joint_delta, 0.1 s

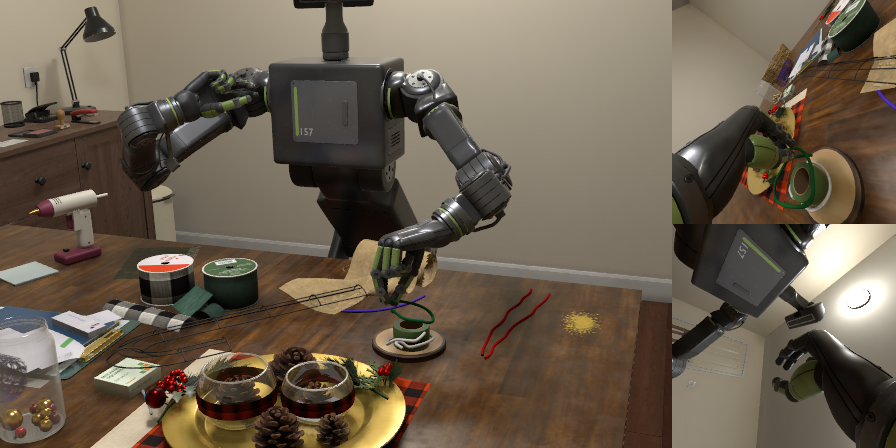R joints 57 30 -37 90 -15 86 40, 380 -43 359, -10 98 14, -94 -14 32, 18, tips 15 30 124, 24 63 125, 6 63 125, -10 40 66, -21 39 60. L joints 56 37 -21 50 88 -70 -79, 661 340 90, 40 -16 -90, -43 84 -34, 0, tips 15 -37 126, 24 -51 126, 7 -51 127, -10 -41 59, -22 -41 54. Torso joints 317. Camera 1802 731 580, -88 -37 -29, -38 93 -3

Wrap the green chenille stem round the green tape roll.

R500500500500500500500499t500500500i500500500m500500500r500500499l500500500 L521494471496465496528500t500490497i498505499m499505497r500500500l501501501
